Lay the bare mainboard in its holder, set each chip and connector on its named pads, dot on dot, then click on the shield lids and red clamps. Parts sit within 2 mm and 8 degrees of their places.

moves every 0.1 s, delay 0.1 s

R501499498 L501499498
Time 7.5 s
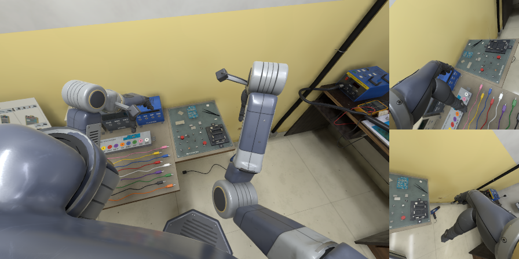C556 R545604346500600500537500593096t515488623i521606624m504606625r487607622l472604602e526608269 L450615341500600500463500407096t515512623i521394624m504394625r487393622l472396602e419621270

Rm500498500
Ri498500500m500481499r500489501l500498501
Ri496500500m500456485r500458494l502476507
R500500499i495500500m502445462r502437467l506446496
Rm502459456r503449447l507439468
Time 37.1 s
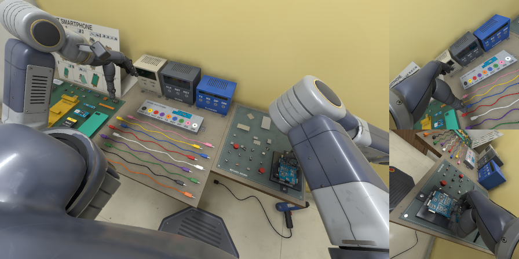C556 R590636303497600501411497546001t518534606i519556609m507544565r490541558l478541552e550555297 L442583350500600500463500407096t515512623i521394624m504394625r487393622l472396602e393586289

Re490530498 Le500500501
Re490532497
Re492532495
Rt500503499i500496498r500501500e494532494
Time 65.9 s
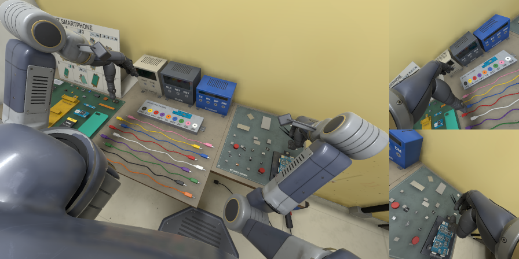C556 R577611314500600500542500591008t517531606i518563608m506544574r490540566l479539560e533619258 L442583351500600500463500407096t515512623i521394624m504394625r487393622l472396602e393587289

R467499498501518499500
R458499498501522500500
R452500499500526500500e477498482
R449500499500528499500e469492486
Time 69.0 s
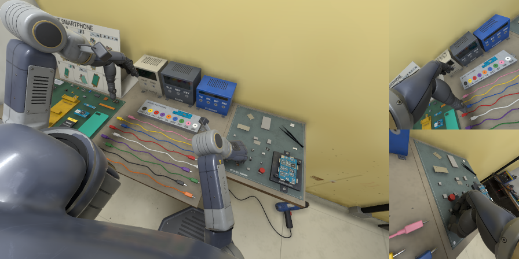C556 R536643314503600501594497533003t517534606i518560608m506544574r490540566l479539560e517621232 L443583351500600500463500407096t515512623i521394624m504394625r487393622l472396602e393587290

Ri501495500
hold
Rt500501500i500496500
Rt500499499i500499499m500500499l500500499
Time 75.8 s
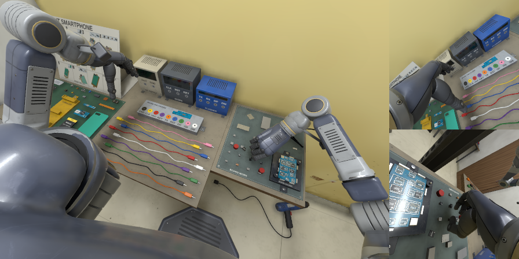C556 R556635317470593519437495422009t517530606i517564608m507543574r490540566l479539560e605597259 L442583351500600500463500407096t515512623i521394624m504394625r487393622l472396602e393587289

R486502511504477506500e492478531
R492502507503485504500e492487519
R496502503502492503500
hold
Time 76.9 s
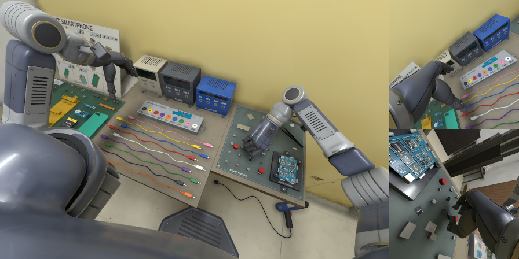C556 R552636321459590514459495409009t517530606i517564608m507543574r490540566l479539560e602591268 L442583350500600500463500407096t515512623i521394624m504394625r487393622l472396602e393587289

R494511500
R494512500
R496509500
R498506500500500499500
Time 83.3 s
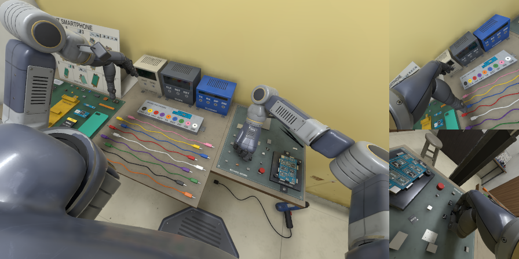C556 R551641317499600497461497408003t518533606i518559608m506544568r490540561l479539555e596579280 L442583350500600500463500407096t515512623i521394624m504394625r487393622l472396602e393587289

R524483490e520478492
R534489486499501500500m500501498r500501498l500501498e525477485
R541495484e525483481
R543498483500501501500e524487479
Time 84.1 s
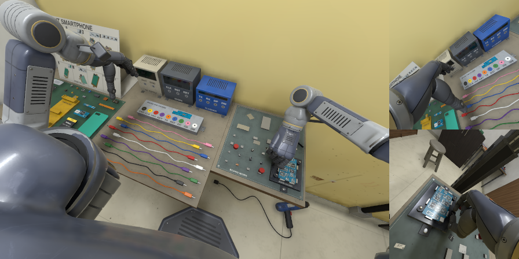C556 R579635306498600497459497409004t518533606i519559608m506545565r490542557l478542552e614566265 L442583350500600500463500407096t515512623i521394624m504394625r487393622l472396602e393587289

R507502496
R502501498
hold
R500500500
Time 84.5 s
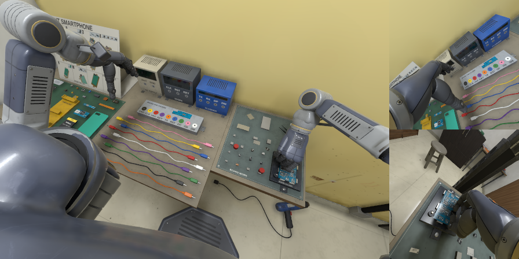C556 R582635305498600497459497409004t518533606i519559608m506545564r490542557l478542552e615566264 L442583350500600500463500407096t515512623i521394624m504394625r487393622l472396602e393587289

hold
R500500499
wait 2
R500501499
R499502499
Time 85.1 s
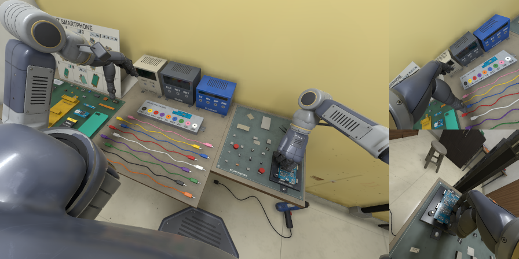C556 R582636305498600497459497409004t518533606i519559608m506545564r490542557l478542552e615567264 L442583350500600500463500407096t515512623i521394624m504394625r487393622l472396602e393587289

hold
R500500499
hold
hold
R500500499
hold
hold
R501500499
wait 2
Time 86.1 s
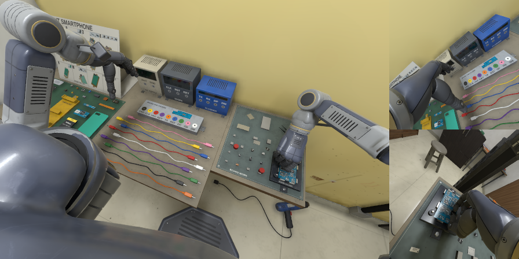C556 R582636305498600497459497409004t518533606i519559608m506545564r490542557l478542552e614567265 L442583350500600500463500407096t515512623i521394624m504394625r487393622l472396602e393587289

Ri500497498r500501500
Rt500501500i500499500r500501500
Rt500499500i500501500r500499500
Rt500497500i500502500r500499500
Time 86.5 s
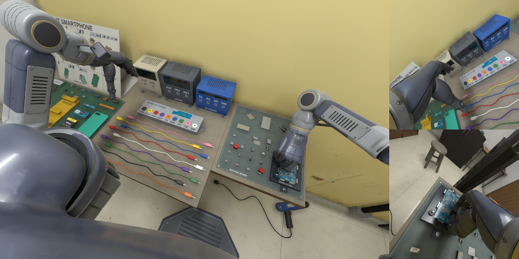C556 R582636305498600497459497409004t518533607i518559608m506545564r490542557l478542552e614567265 L442583350500600500463500407096t515512623i521394624m504394625r487393622l472396602e393587289

Ri500503500
Rt500499500i500504500m500499504r500500503l500498502
Rm500500506r500499504l501498503
Rm500500506l501497504
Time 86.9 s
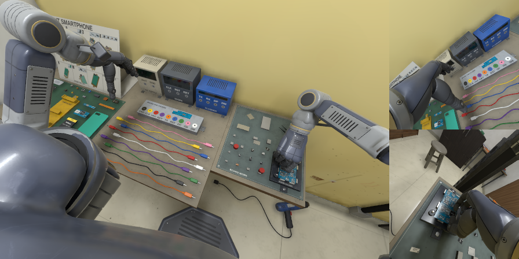C556 R582636305498600497459497409008t518531607i518563608m506544568r490541560l478540554e614567265 L442583350500600500463500407096t515512623i521394624m504394625r487393622l472396602e393587289

R500499499m500500506l501499505
R500496499r500500502l500500504
R500492499500501500500
R500486500500504500500r500500502
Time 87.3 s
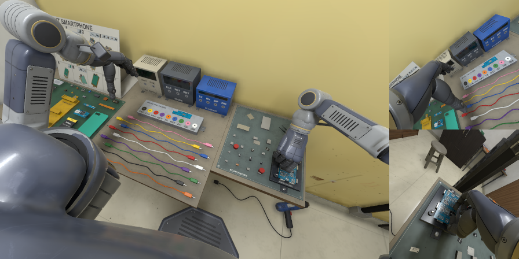C556 R582635305498600497458496409008t518531606i518564608m506544574r491540563l479539558e615566264 L442583350500600500463500407096t515512623i521394624m504394625r487393622l472396602e393587289

R499481500500509500500r500500502l500500501
R498478501500517499500e506491493
R497479503501524500500r500500502e509492487
R497484504501532500500e511498481
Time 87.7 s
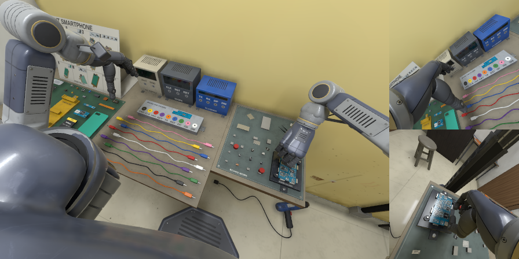C556 R581626306498600498437497422008t518531606i518564608m506544574r491540565l478539559e618563260 L442583350500600500463500407096t515512623i521394624m504394625r487393622l472396602e393587289

R496490505501539500500e513501475
R495496506501543499500e513505471
R495498506500544499500e513504467
R495499505500543500500e511502468
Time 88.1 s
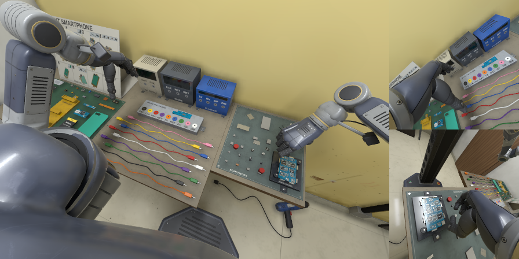C556 R579623310499600499403499474008t518531606i518564608m506544574r491540566l479539559e623564248 L442583350500600500463500407096t515512623i521394624m504394625r487393622l472396602e393587289

R495500505501541500500e509500469
R495500504501535499500
R496501503500528500500
R498502502500520500500
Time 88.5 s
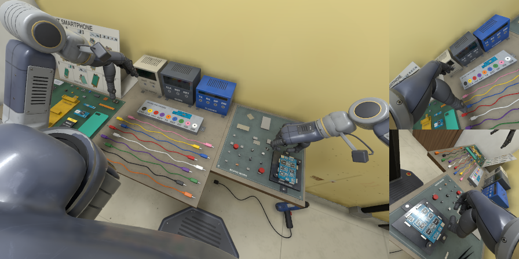C556 R577624312500600500404500527008t518531606i518564608m506544574r491540566l479539559e627564236 L442583351500600500463500407096t515512623i521394624m504394625r487393622l472396602e393587289

R499502501500512500500
R499502500500505500500
hold
hold
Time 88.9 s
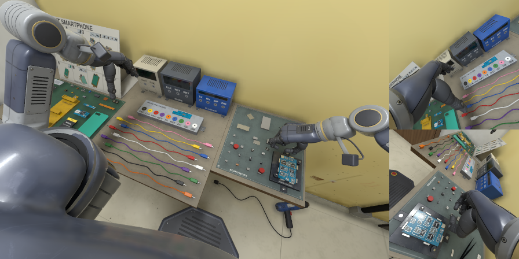C556 R577625312500600500407500538008t518531606i518564608m506544574r491540566l479539559e627564234 L442583351500600500463500407096t515512623i521394624m504394625r487393622l472396602e393587289

R500500499
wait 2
Ri499500500
Rt512506502i499505503m500499504r500500502
Rt534522500i499537510m499509531r499500517l501498505
Rt545539489i502561502m497551551r496526548l497507528
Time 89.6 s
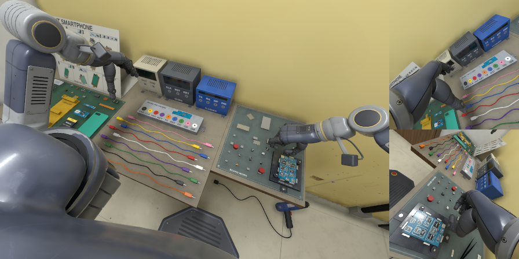C556 R577625312500600500407500538006t532537609i517574614m506543583r490539570l479538561e627564234 L442583351500600500463500407096t515512623i521394624m504394625r487393622l472396602e393587289

Rt535552475i508566486m498596532r493578546l487542544
Rt508553467i508543479m500595499r493598516l478576524
Rt494537474i507520486m501557480r496577484l484575497
Rt490518485i503504497m501518487r500525487l494536489
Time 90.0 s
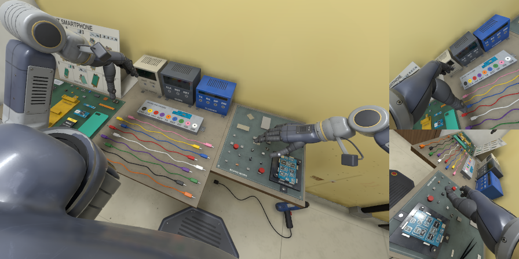C556 R577625312500600500407500538030t565598577i525641599m504645611r483633608l459607598e627564234 L442583351500600500463500407096t515512623i521394624m504394625r487393622l472396602e393587289

Rt493502500i499491509m500500499r500504497l500510493
Rt494486510i492462525m499458518r501480511l501495504
Rt488471515i491432527m500412503r503432510l507461512
Rt478459509i495419514m502407466r506408476l516428492
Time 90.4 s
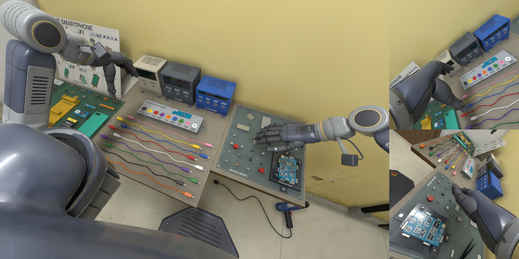C556 R577625313500600500407500538000t553590584i518606623m504602625r484611617l461605599e627564234 L442583351500600500463500407096t515512623i521394624m504394625r487393622l472396602e393587289

Rt470456497i499446502m502442454r506429451l516433466
Rt477469496m502482468r503471454l519468457
Rt488484496i499495499r501496479
Rt494493499i500497499m500499494r501500494l500500492
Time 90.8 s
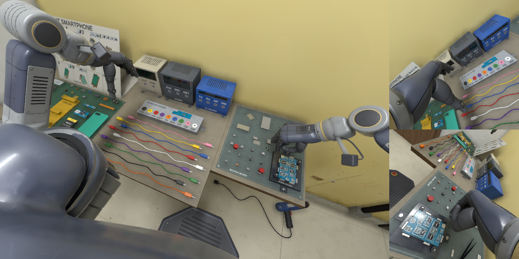C556 R577625312500600500407500538000t524547583i517552626m506544579r490540569l478539562e627564234 L442583351500600500463500407096t515512623i521394624m504394625r487393622l472396602e393587289

R500499498500502500500t497497497i500495499m500500495r500500497l500500497
R502499493500510500500e502494488
R505500486500520500500i500497499l500500499e504488472
R508501478501531499500i500499500e503482458
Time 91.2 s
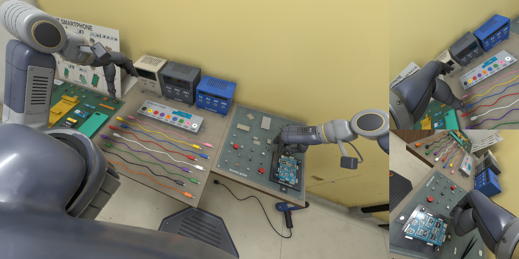C556 R578625310500600500414500552000t521544580i517548624m506544575r490540566l478539560e628561227 L442583350500600500463500407096t515512623i521394624m504394625r487393622l472396602e393587289

R509503472500539499500e500471455
R507506475500535500500e498470465
R504510482501526501500e496477483
R502512491500514501500
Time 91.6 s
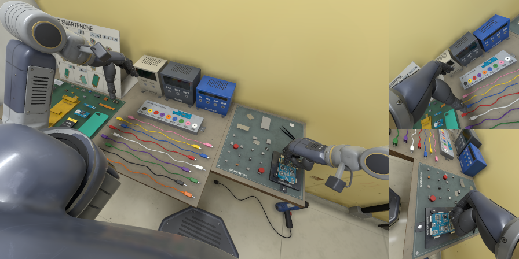C556 R581628300500600500450500586000t521544580i517548625m506544574r490540566l478539560e627549213 L442583351500600500463500407096t515512623i521394624m504394625r487393622l472396602e393587290

R501511497500505500500
R500508500
R500505499500500500500
R500502499
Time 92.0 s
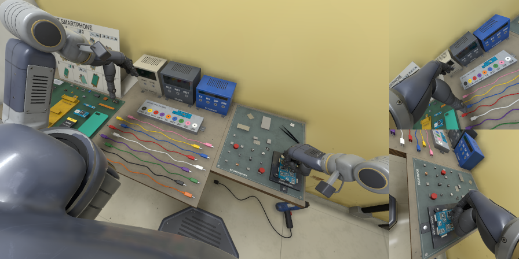C556 R581631299500600500453500589000t521544580i517548625m506544574r490540566l478539560e627550213 L442582351500600500463500407096t515512623i521394624m504394625r487393622l472396602e393587290

hold
hold
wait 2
R499500499
R499501499
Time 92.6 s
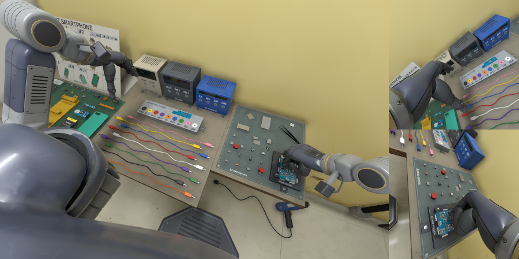C556 R581632299500600500454500589000t521544580i517548625m506544574r490540566l478539560e627550213 L442582351500600500463500407096t515512623i521394624m504394625r487393622l472396602e393587290

R499502499
hold
hold
R500500498
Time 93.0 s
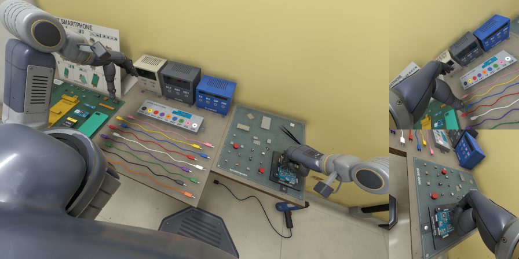C556 R581632299500600500454500589000t521544580i517548625m506544574r490540566l478539560e627551214 L442582351500600500463500407096t515512623i521394624m504394625r487393622l472396602e393587290

R499500498
hold
R499500499
R499500498
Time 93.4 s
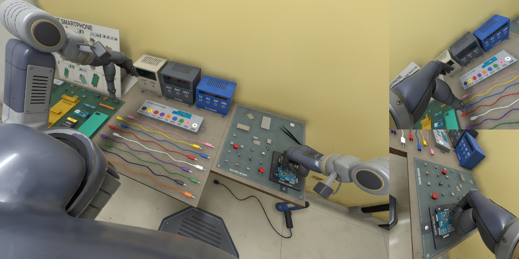C556 R581632299500600500454500589000t521544580i517548624m506544574r490540566l478539560e627551213 L442582351500600500463500407096t515512623i521394624m504394625r487393622l472396602e393587290

hold
R499499499500501500500
hold
R500498499
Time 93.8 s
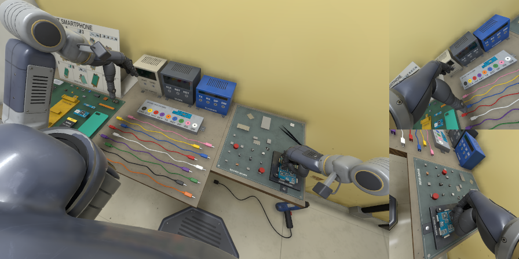C556 R580632299500600500454500589000t521544580i517548624m506544574r490540566l478539560e627550214 L442582351500600500463500407096t515512623i521394624m504394625r487393622l472396602e393587290

R500496499
R500495499
R500496499
hold
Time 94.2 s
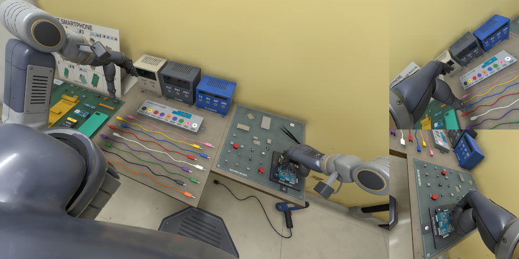C556 R580631299500600500454500589000t521544580i517548624m506544574r490540566l478539560e627549213 L442582351500600500463500407096t515512623i521394624m504394625r487393622l472396602e393587290

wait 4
R499500500
hold
hold
hold
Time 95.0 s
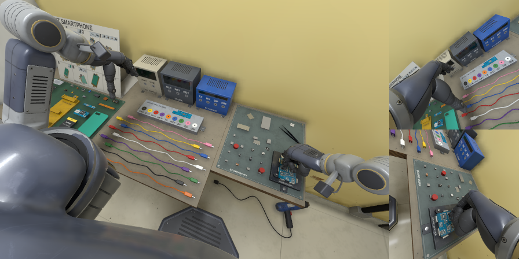C556 R580631299500600500454500589000t521544580i517548624m506544574r490540566l478539560e627550213 L442582351500600500463500407096t515512623i521394624m504394625r487393622l472396602e393587290

R502498502500506500500
R504496506500514500500
R506495511500523500500e501521501
R510494515500530500500e500549497
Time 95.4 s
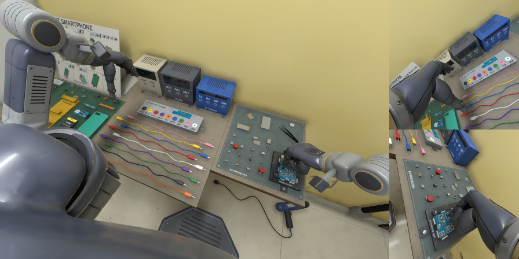C556 R582630302500600500473500596000t521544580i517548624m506544574r490540566l478539560e628553214 L442583351500600500463500407096t515512623i521394624m504394625r487393622l472396602e393587290

R513494518500536500500e499552506
R514495519500540500500e498539522
R512497517501535499500e498525528
R508499512501525499500
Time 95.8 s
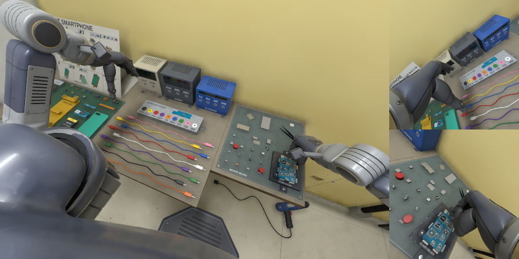C556 R587628310500600500526500596000t521544580i517548624m506544574r490540566l478539560e627570220 L442583351500600500463500407096t515512623i521394624m504394625r487393622l472396602e393587290

R504501506500514499500
hold
R500501499
hold
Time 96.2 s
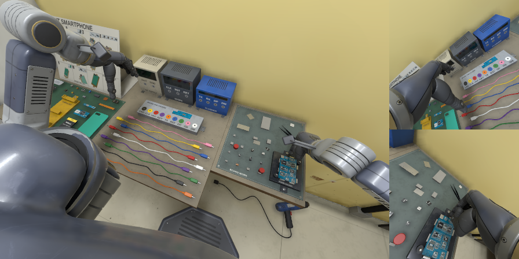C556 R588628312500600500538500592000t521544580i517548624m506544574r490540566l478539560e626573224 L442583351500600500463500407096t515512623i521394624m504394625r487393622l472396602e393587289

hold
R499499498
R496499494
R492500487
R488501479
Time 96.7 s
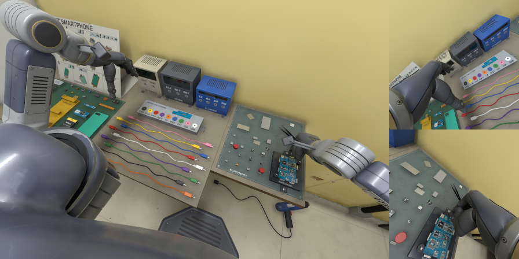C556 R587629310500600500538500593000t521544580i517548624m506544574r490540566l478539560e626573223 L442583351500600500463500407096t515512623i521394624m504394625r487393622l472396602e393587289

R485503474e499504488
R486506478e499504490
R490508484
R495506491
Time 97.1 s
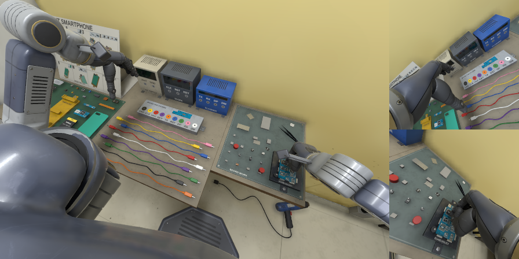C556 R581631301501600500538499593000t521544580i517548624m506544574r490540566l478539560e626576218 L442583351500600500463500407096t515512623i521394624m504394625r487393622l472396602e393587290

R499504497
hold
hold
R500500499
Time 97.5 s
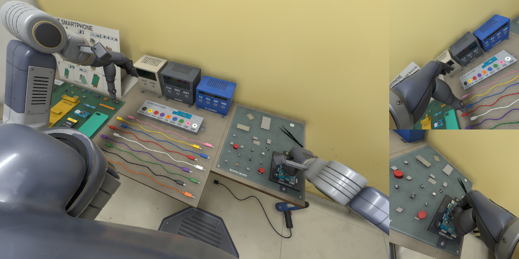C556 R581632300500600500538500593000t521544580i517548624m506544574r490540566l478539560e625576218 L442583351500600500463500407096t515512623i521394624m504394625r487393622l472396602e393587289

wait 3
R500500499
R500501499
hold
R500501499
R499501499500502500500
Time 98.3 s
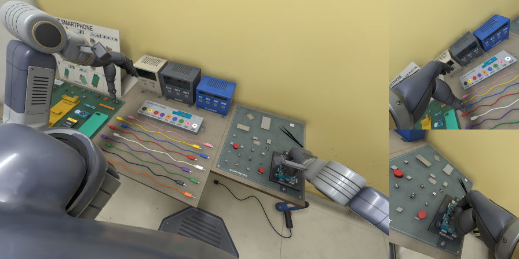C556 R581633300501600500538500593000t521544580i517548624m506544574r490540566l478539560e625577218 L442583351500600500463500407096t515512623i521394624m504394625r487393622l472396602e393587289

R499501499500505500500
R498501499500507501500
R498500499500508500500
R499500499500507500500
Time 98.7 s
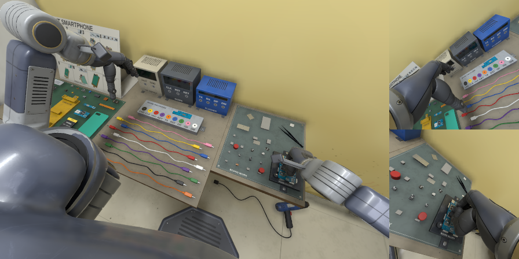C556 R580633300500600500545500589000t521544580i517547624m506544574r490540566l478539560e624580221 L442583351500600500463500407096t515512623i521394624m504394625r487393622l472396602e393587290

R499500499500506500500i500501500
hold
Ri500501500
R500499499
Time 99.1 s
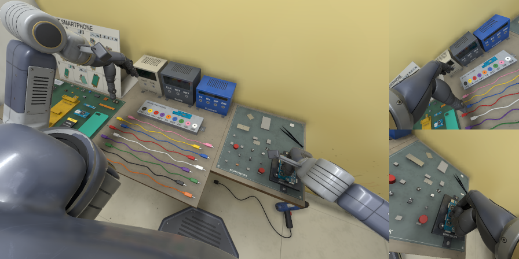C556 R580633300500600500551500586000t521544580i517547624m506544575r490540566l478539560e624582222 L442583351500600500463500407096t515512623i521394624m504394625r487393622l472396602e393587289

R500498499
R500496499i500498500
R500495499
hold
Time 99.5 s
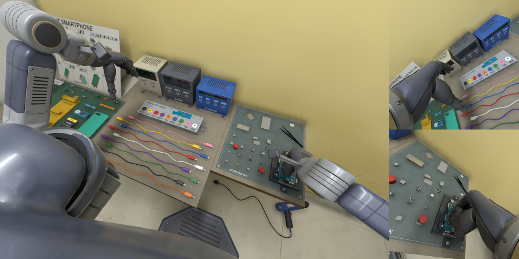C556 R580632300500600500551500586000t521544580i517547624m506544574r490540566l478539560e624581222 L442583351500600500463500407096t515512623i521394624m504394625r487393622l472396602e393587289

Ri500501500
hold
hold
R502497500500498500500
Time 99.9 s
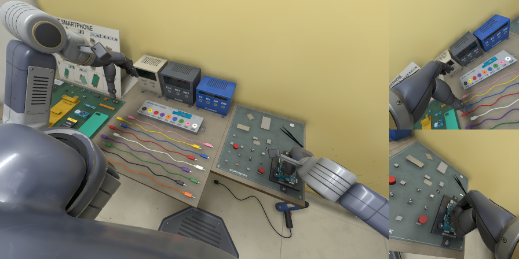C556 R580632300500600500551500586000t521544580i517547624m506544574r490540566l478539560e624581223 L442583351500600500463500407096t515512623i521394624m504394625r487393622l472396602e393587289

R505495502500496500500
R508493504500493500500e504488492
R509493505500491500500e505484490
R509494504501493500500e503487491
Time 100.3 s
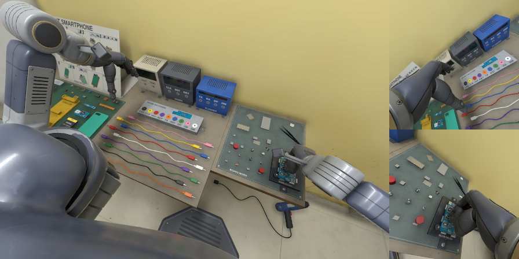C556 R582629301500600500544500590000t521544580i517548624m506544575r490540566l478539560e626576219 L442583351500600500463500407096t515512623i521394624m504394625r487393622l472396602e393587289

R506497503501495500500
R503500501500497500500
hold
hold
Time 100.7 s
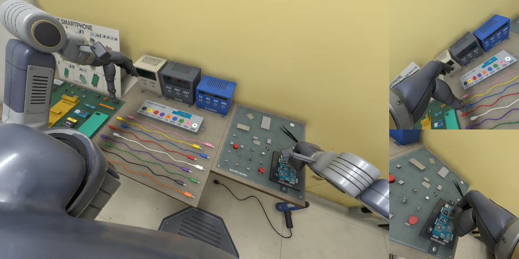C556 R585628303501600500538500593000t521544580i517548624m506544575r490540566l478539560e626574218 L442583351500600500463500407096t515512623i521394624m504394625r487393622l472396602e393587290

hold
R498500497500505500500
R495500495500510500500
R492501494500516500500
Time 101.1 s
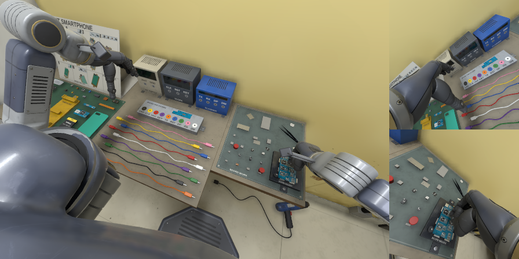C556 R584628302500600500545500589000t521544580i517548624m506544575r490540566l478539560e626576220 L442583351500600500463500407096t515512623i521394624m504394625r487393622l472396602e393587290

R491503493500520500500
R492506493500518500500
R494508494500513500500
R497507497e497505509
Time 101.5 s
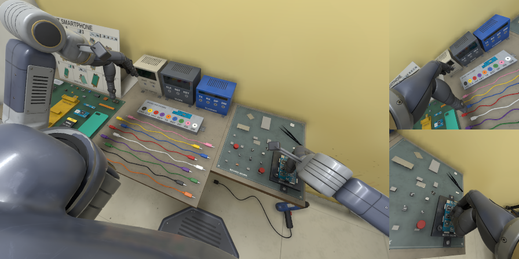C556 R580631299500600500566500575000t521544580i517548624m506544575r490540566l478539560e623584228 L442583351500600500463500407096t515512623i521394624m504394625r487393622l472396602e393587290

R500504499500502500500
R501502499
hold
hold
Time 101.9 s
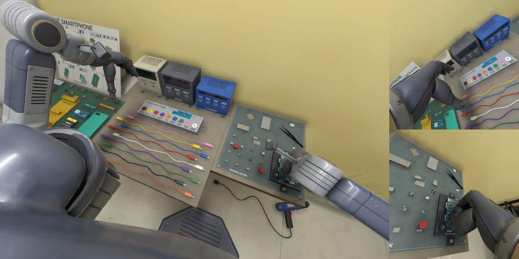C556 R580632299500600500567500574000t521544580i517548624m506544574r490540566l478539560e623584228 L442583351500600500463500407096t515512623i521394624m504394625r487393622l472396602e393587290

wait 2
R500501499
R500501498
R500501498
R500501499i499504501
